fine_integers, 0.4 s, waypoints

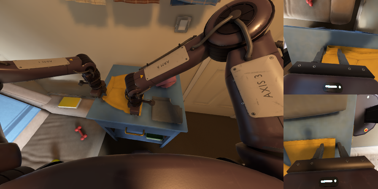R 400 26 14, 0 0 -100, -99 15 0, 45. L 518 262 15, 0 0 -100, 99 -15 0, 45. Base. Camera 129 0 563, 60 -1 -80, -2 -100 0
40047,2650,1431,-20512,23757,-7,4527,51789,26219,1507,23780,20479,-6,4466,0,0,0

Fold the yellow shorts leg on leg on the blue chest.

40027,2634,1276,-20525,23769,-2,535,51796,26260,1298,23810,20427,-20,746,1,-1,-1
